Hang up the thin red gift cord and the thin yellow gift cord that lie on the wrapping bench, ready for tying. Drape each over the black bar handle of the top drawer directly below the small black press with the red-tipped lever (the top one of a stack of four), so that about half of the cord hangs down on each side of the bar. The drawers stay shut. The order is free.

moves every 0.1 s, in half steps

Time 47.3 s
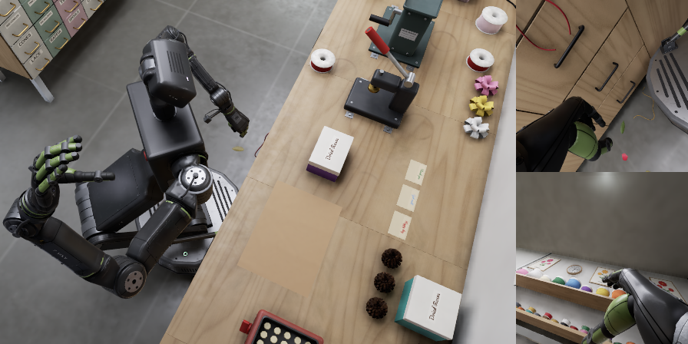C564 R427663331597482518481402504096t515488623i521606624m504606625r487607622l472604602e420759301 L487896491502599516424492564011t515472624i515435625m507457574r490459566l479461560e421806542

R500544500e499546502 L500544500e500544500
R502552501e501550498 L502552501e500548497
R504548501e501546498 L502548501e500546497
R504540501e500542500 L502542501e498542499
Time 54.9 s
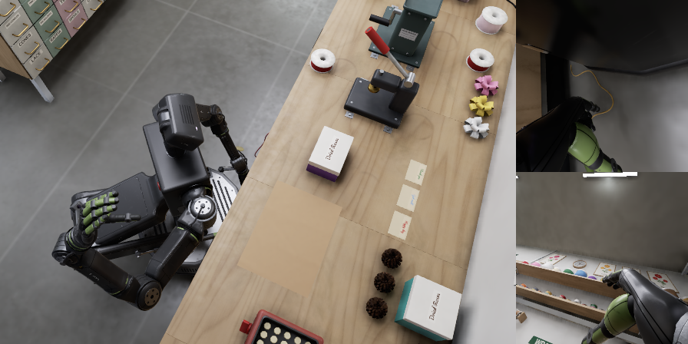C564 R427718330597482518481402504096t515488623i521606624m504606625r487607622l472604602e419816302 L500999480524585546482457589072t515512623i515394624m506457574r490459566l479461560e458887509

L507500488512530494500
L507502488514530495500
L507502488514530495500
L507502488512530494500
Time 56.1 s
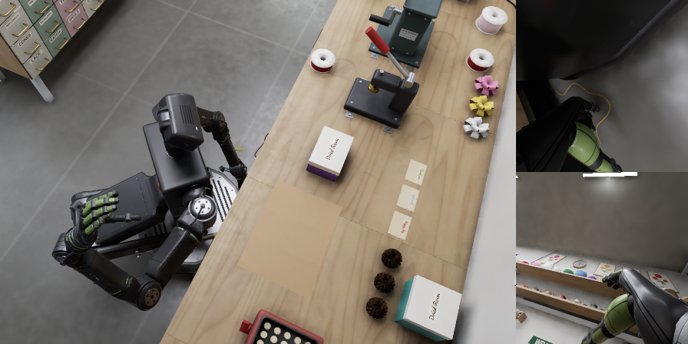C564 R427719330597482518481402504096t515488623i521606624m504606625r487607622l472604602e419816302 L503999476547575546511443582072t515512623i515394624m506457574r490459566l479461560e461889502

L498522503
L499520502
L500522503
hold
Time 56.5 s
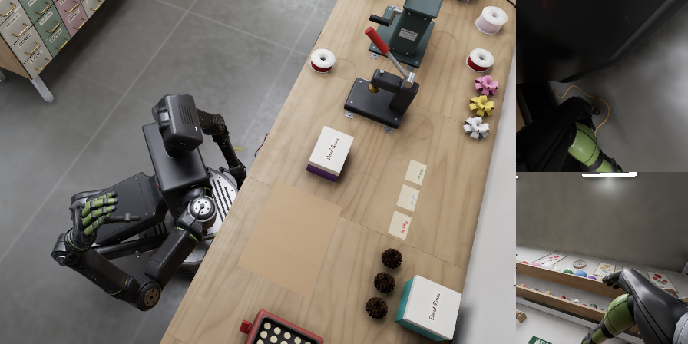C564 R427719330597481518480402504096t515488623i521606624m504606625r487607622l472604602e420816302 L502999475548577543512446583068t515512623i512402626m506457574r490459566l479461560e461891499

L503516510i504491497
Li506489497
Li507487496
Li508486496
Li508485495
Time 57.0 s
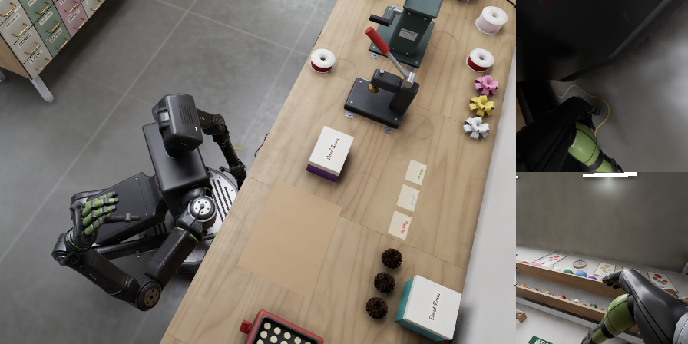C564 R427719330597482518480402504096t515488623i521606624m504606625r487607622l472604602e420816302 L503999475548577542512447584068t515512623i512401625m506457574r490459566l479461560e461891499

Li509484495
Li510483494
Li510482494
Li511482493
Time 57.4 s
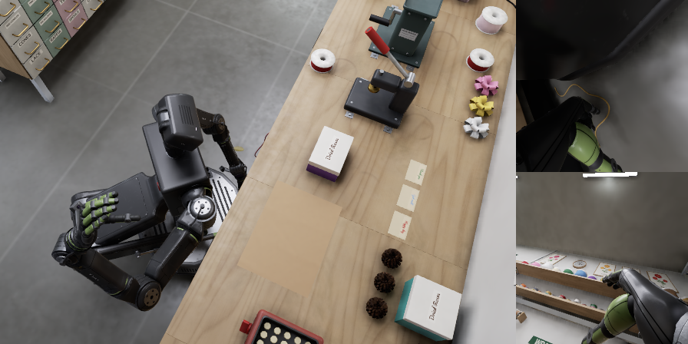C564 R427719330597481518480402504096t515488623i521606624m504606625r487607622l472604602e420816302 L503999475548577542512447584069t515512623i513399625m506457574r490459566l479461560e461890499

Li511482493
Li511481493
Li512481492
hold
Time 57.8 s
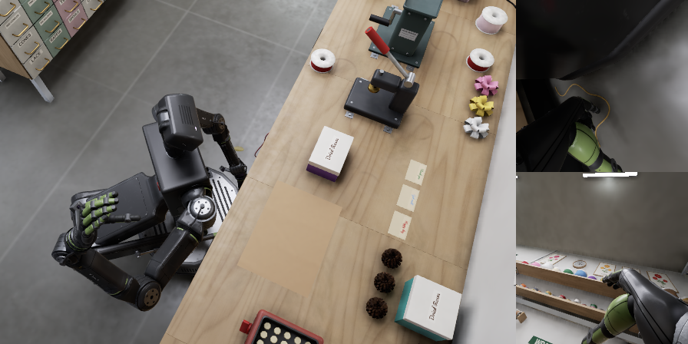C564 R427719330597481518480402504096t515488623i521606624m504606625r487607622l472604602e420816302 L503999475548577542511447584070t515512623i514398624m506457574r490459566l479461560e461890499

Li512480492
hold
Li512481492
Li513481492
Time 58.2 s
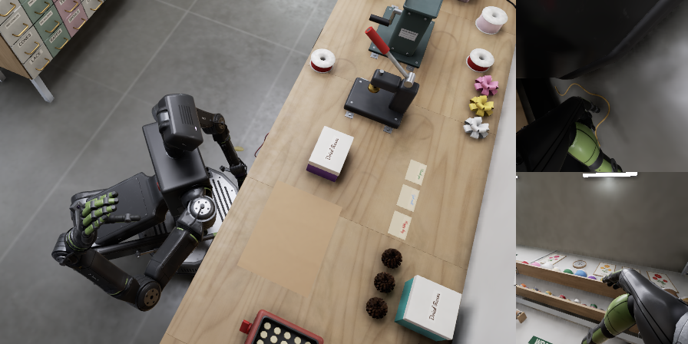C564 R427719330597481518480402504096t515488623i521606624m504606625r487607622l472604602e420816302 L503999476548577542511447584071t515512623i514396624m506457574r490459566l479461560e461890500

Li513480491
L494520501
Li513481490
Li514480490
hold
hold
hold
hold
Li514480490
hold
hold
hold
Li514480490
hold
hold
hold
hold
Li514479489
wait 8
Li514478489
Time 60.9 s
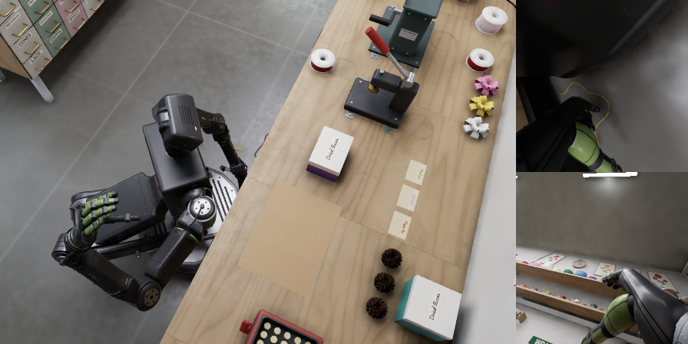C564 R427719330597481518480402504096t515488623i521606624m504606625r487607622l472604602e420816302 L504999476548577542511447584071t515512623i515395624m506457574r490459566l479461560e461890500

hold
hold
L489514504
L486508509
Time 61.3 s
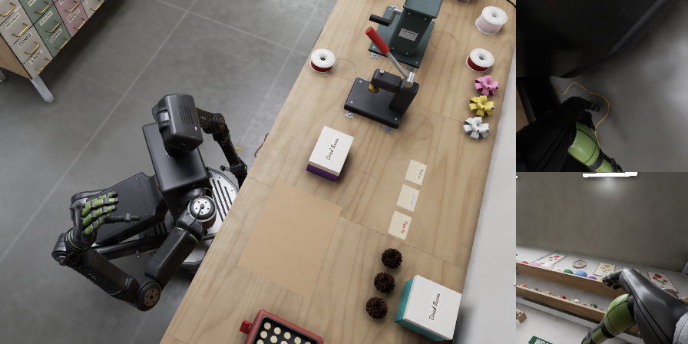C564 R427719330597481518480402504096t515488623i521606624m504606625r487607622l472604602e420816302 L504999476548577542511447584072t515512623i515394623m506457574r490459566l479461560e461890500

L479508515
L475508524i514485491
L473510530i513491494
L472512534i512498498
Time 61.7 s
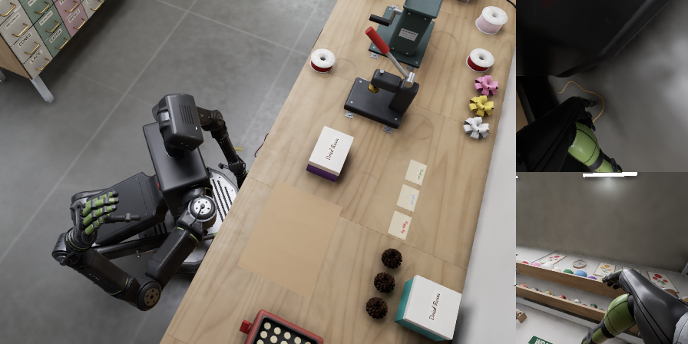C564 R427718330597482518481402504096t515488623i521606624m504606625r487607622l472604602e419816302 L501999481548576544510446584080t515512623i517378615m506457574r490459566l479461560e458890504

L468510543i511504502
L464510555i510507504
L463510560i509511506
L462510562i509512506
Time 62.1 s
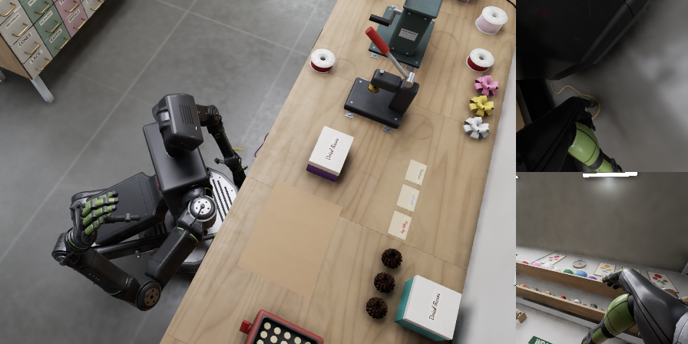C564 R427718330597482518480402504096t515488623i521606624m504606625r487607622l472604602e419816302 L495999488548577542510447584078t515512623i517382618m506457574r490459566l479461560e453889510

L461510563i508512506
L463510564i507511505
L463508564i507509503
L462508562i506507503
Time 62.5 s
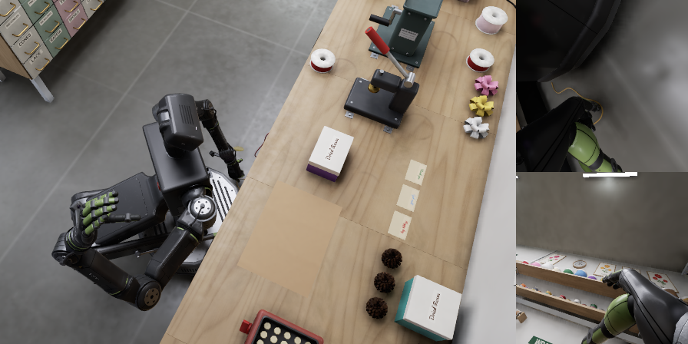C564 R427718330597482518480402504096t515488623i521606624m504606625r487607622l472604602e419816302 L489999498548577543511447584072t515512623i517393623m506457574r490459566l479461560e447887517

L469508552
L474508543
L482508531i504500500
Li504499500
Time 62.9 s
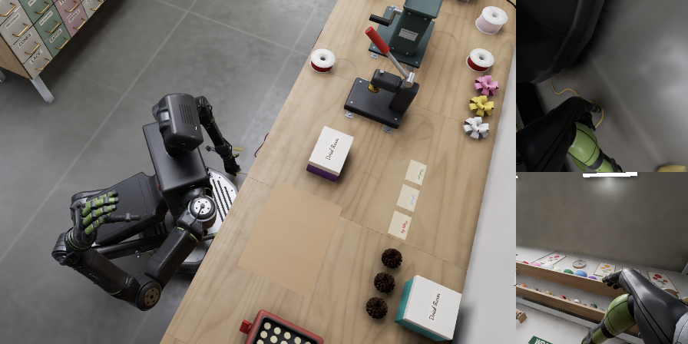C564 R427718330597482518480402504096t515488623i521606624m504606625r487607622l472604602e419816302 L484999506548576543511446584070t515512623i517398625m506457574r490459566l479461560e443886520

Li504498500
hold
Li505498499
Li505498500
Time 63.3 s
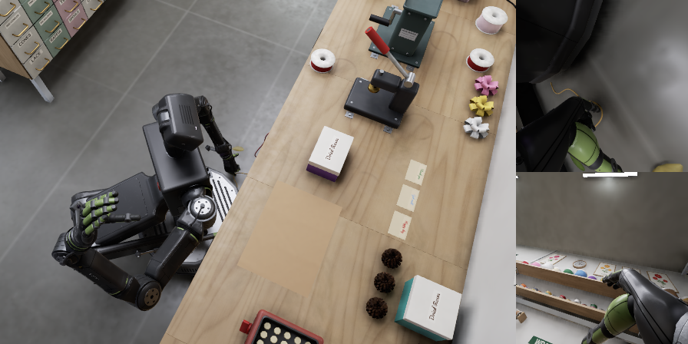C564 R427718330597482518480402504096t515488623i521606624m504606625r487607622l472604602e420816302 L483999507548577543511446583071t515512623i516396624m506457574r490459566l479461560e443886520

hold
Li505498500
hold
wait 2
Li505498499
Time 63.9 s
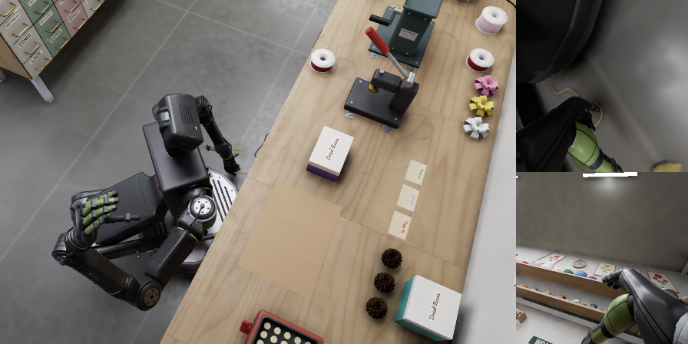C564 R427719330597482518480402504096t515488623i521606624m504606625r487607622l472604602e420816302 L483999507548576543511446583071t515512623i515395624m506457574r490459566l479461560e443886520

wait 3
Li505499500
Li505501501
Li505503502
Li505505502
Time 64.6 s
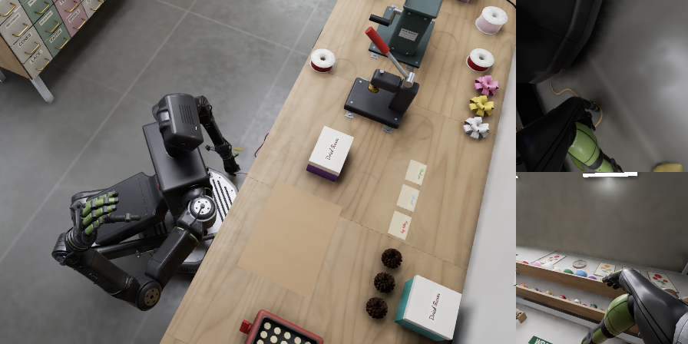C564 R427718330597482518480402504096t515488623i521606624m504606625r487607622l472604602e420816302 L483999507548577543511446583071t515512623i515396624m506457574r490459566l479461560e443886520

Li505507502
Li505507502
Li505508503
Li505509503
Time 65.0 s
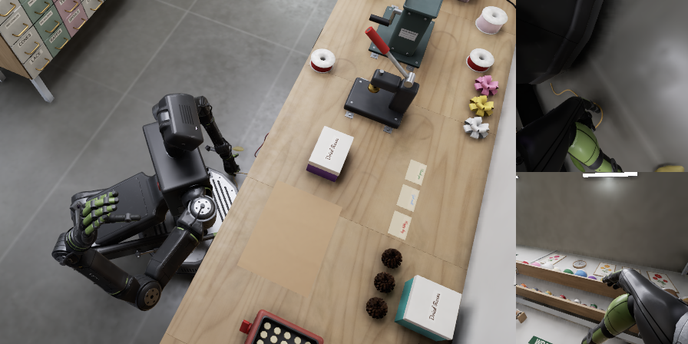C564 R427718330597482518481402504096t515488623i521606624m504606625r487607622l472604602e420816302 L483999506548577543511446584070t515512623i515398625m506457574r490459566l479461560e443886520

Li505510503
Li504508502
hold
hold
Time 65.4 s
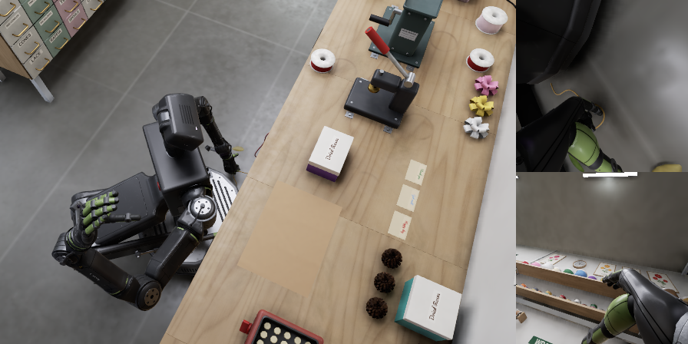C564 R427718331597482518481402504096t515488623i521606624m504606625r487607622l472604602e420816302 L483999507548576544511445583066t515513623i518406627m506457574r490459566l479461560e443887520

hold
Li501502500
hold
Li501500500
L498502509502498501500i500499500
L487502521499490502500
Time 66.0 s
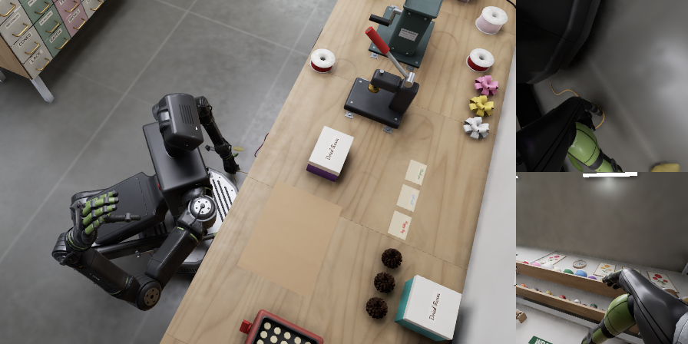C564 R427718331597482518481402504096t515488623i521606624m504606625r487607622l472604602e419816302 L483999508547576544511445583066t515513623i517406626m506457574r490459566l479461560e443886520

L475504537495480504500
L465504544492474504500i500500501
L463504547491472506500
L460504550491472506500i501500500
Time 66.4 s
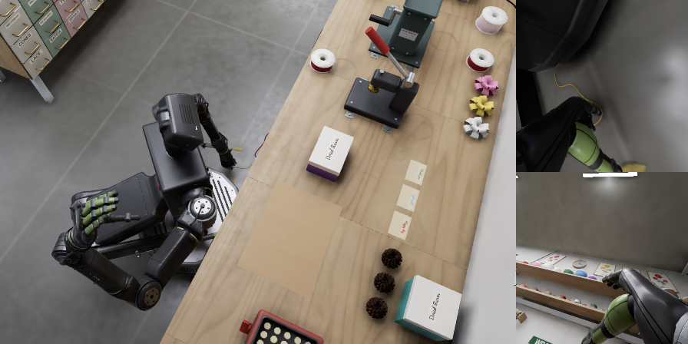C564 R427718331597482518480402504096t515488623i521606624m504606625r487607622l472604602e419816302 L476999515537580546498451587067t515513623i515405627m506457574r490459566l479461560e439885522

L460504550491470506500i501500499
L461504546489470504500i501497499
L464504543489472504500i501492498
L463504540492472504500i501489497
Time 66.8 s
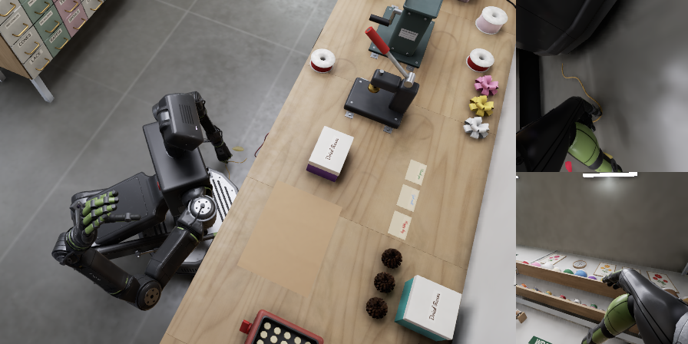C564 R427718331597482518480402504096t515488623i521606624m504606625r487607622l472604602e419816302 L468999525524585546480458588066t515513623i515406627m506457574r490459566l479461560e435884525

L464504538492470504500i501489496
L462504539492470504500i501491497
L462504539494472505500i502493497
L462504539495472504500i502495498
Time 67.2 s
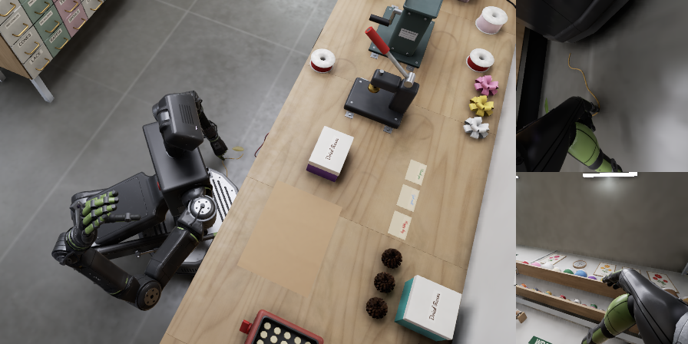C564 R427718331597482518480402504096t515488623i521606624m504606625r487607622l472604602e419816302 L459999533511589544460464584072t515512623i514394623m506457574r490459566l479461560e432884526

L463504540495472504500i503497499
L465506537494474505500
L470504530496478505500
L480492520499488504500
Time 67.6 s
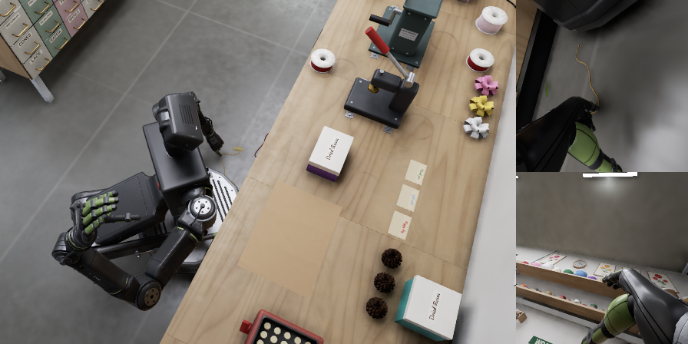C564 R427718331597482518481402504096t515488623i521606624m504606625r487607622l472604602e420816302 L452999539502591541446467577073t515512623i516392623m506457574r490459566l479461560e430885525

L490480510i502502501
L502470501i501500500
L503464500i499499499
L500474500
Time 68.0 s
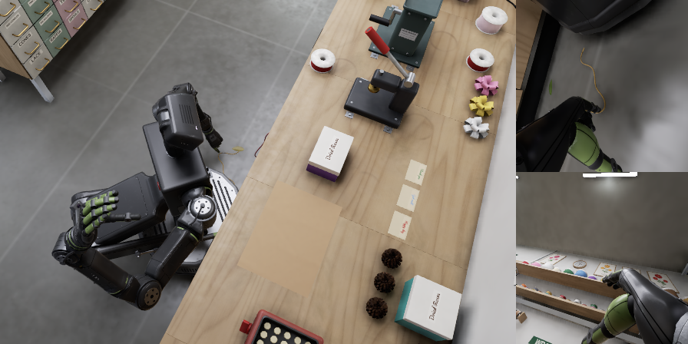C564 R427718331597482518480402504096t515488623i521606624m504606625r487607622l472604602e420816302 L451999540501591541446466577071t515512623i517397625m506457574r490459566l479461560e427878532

Li498498499
hold
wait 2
Li500497499
hold
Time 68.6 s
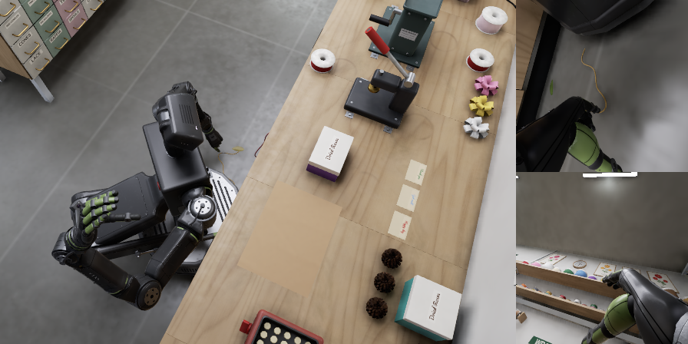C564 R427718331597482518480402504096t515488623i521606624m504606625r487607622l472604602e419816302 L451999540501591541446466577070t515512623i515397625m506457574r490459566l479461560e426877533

hold
hold
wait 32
L508498493497486498500t500486502i500508502
L512498487495474494500t500483500i500512501
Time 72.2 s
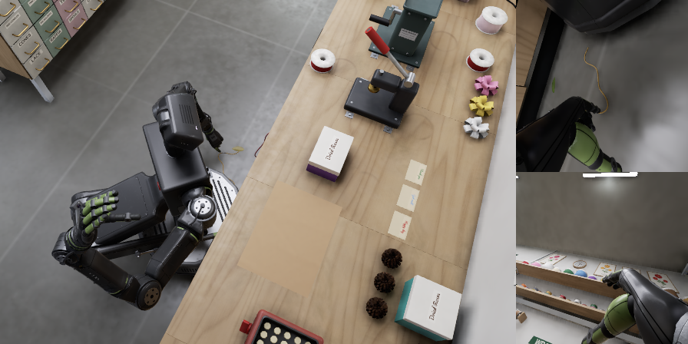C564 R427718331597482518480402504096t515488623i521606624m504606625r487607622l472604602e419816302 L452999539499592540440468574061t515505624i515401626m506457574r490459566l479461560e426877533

L513498482493468492500t500484497i500512501
L513498479492468494500t500489491i500507499
L515496479492466494500t501488484i500508489
L514496481493466492500t501490486i500510485
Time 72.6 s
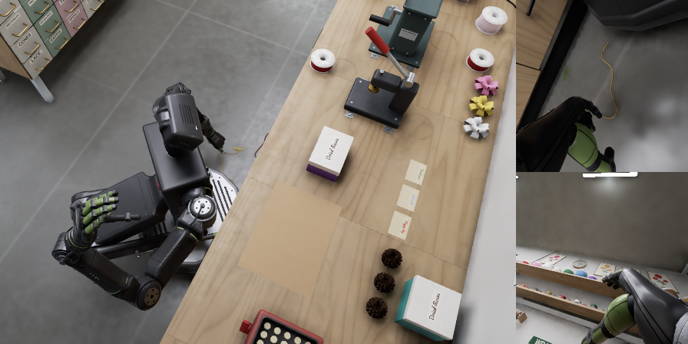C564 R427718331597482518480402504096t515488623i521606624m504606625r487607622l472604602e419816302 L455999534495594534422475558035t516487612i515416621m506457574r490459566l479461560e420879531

L513498482493466492500t501489491i501510484
L514498481493466492500t501490497i502510491
L514498481493468492500t501488499i501510496
L513498482490468493500t501491500i501509499
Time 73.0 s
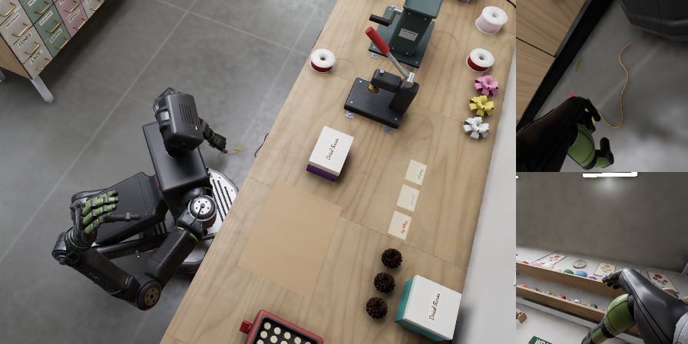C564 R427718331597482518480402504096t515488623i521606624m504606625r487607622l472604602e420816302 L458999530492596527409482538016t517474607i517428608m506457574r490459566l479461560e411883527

L513500482490466493500
L511504481493466492500i500505500
L509506482493466492500t500503500i501505500
L509508484493466492500t500502499
